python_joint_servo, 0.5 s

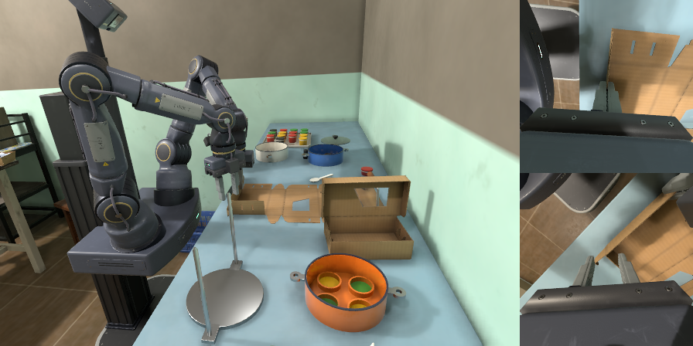R joints -31 13 -3 112 -19 66 77, 357 -109 75, 0 0 -100, 65 76 0, 40. L joints -16 26 24 110 -30 62 -33, 356 35 34, 0 0 -100, 100 -1 0, 1. Torso joints 352. Base. Camera 575 -883 457, -14 92 -38, 99 13 -6
right.servo_j([-0.533, 0.226, -0.059, 1.949, -0.328, 1.148, 1.342])
right.gripper.move(0.040)
left.servo_j([-0.275, 0.458, 0.427, 1.924, -0.517, 1.090, -0.582])
left.gripper.move(0.001)
torso.move(0.352)
base.move(0.000, 0.000, 0.000)

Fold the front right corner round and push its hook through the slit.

right.servo_j([-0.532, 0.231, -0.060, 1.953, -0.329, 1.139, 1.340])
right.gripper.move(0.043)
left.servo_j([-0.275, 0.460, 0.426, 1.924, -0.518, 1.091, -0.581])
left.gripper.move(0.000)
